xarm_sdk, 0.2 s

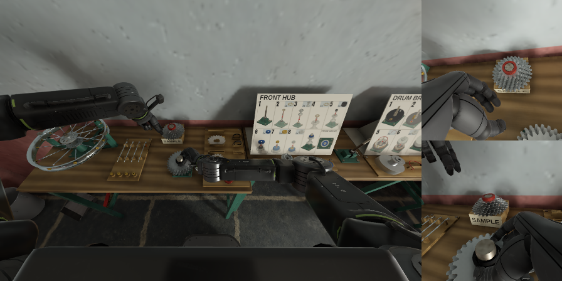R 443 133 935, 1 74 -67, 100 -1 1, 24, tips 14 14 104, 13 65 105, 6 37 56, -8 34 50, -18 34 45. L 513 209 1048, -15 -36 -92, -78 -53 33, 18, tips 13 -24 105, 20 -54 105, 6 -55 105, -8 -34 55, -18 -32 50. Base. Head 0 52. Camera 129 1 1476, 62 0 -79, 0 -100 0
right.set_servo_cartesian([443.1, 133.0, 935.5, 179.4, -48.1, 90.0])
right.set_gripper_position(256)
right.move_thumb(13.6, 13.9, 104.3)
right.move_index(12.7, 64.5, 105.4)
right.move_middle(5.6, 36.9, 55.5)
right.move_ring(-8.3, 34.4, 50.2)
right.move_little(-18.0, 34.1, 45.0)
left.set_servo_cartesian([513.2, 209.3, 1047.7, 160.2, -11.7, -51.7])
left.set_gripper_position(192)
left.move_thumb(12.6, -23.7, 104.6)
left.move_index(20.5, -54.4, 105.4)
left.move_middle(5.7, -54.7, 105.3)
left.move_ring(-8.3, -33.9, 55.3)
left.move_little(-17.8, -32.5, 49.8)
base.move(0.0, 0.0, 0.0)
head.move(0.1, 51.9)

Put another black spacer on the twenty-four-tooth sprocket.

right.set_servo_cartesian([443.2, 133.0, 933.6, 179.5, -47.9, 89.9])
right.set_gripper_position(100)
right.move_thumb(12.6, 16.9, 104.3)
right.move_index(12.7, 61.5, 105.4)
right.move_middle(5.6, 36.9, 55.4)
right.move_ring(-8.4, 34.5, 50.3)
right.move_little(-17.7, 34.1, 44.8)
left.set_servo_cartesian([513.8, 209.8, 1047.9, 160.2, -11.8, -51.6])
left.set_gripper_position(191)
left.move_thumb(12.7, -23.4, 103.9)
left.move_index(20.4, -54.4, 105.4)
left.move_middle(5.7, -54.5, 105.3)
left.move_little(-17.6, -32.5, 49.9)
base.move(0.0, -0.2, 0.0)
